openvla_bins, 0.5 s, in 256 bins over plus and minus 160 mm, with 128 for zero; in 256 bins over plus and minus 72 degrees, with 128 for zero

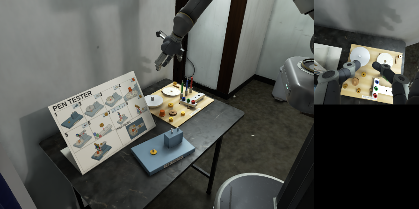R 26 -208 1185, -35 59 73, 60 -46 66, 29, tips 0 -28 176, 30 125 157, 0 25 178, -30 125 157. Base. Camera 745, -1 -82 -57

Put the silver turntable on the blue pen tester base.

91 200 164 128 128 128 50 128 128 128 128 128 128 128 128 128 128 128 128 128 128 128
